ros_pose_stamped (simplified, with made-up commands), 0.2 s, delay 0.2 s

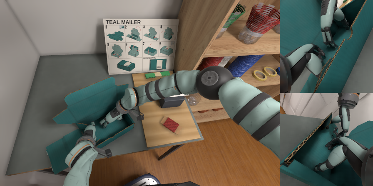R 486 23 14, 10 1 -99, -4 100 1, 68, tips 12 -1 104, 18 79 105, 3 79 105. L 459 118 17, 11 -3 -99, -97 23 -11, 30, tips 12 -10 91, 13 -69 91, 5 -36 62. Base. Camera 230 78 654, 47 -32 -82, -43 -90 11
right_pose: {position: {x: 0.4857, y: 0.0229, z: 0.0143}, orientation: {x: -0.018, y: 0.998, z: 0.005, w: 0.052}}
right_gripper: {position: 0.0676}
right_thumb: {thumb_x: 0.0124, thumb_y: -0.0009, thumb_z: 0.1044}
right_index: {index_x: 0.0179, index_y: 0.0795, index_z: 0.1051}
right_middle: {middle_x: 0.0031, middle_y: 0.0792, middle_z: 0.1050}
left_pose: {position: {x: 0.4587, y: 0.1183, z: 0.0171}, orientation: {x: -0.619, y: 0.783, z: -0.043, w: 0.034}}
left_gripper: {position: 0.0296}
left_thumb: {thumb_x: 0.0125, thumb_y: -0.0103, thumb_z: 0.0907}
left_index: {index_x: 0.0128, index_y: -0.0687, index_z: 0.0915}
left_middle: {middle_x: 0.0052, middle_y: -0.0364, middle_z: 0.0621}
base: {forward: 0.0000, left: 0.0000, turn_left: 0.000}

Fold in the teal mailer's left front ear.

right_pose: {position: {x: 0.4853, y: 0.0209, z: 0.0046}, orientation: {x: -0.018, y: 0.999, z: 0.008, w: 0.051}}
right_gripper: {position: 0.0661}
right_thumb: {thumb_x: 0.0164, thumb_y: 0.0001, thumb_z: 0.1044}
right_index: {index_x: 0.0174, index_y: 0.0780, index_z: 0.1055}
right_middle: {middle_x: 0.0030, middle_y: 0.0791, middle_z: 0.1050}
left_pose: {position: {x: 0.4719, y: 0.1553, z: 0.0237}, orientation: {x: -0.619, y: 0.783, z: -0.043, w: 0.033}}
left_gripper: {position: 0.0308}
left_thumb: {thumb_x: 0.0134, thumb_y: -0.0100, thumb_z: 0.0906}
left_index: {index_x: 0.0126, index_y: -0.0688, index_z: 0.0915}
left_middle: {middle_x: 0.0052, middle_y: -0.0364, middle_z: 0.0622}
base: {forward: 0.0000, left: -0.0001, turn_left: 0.000}
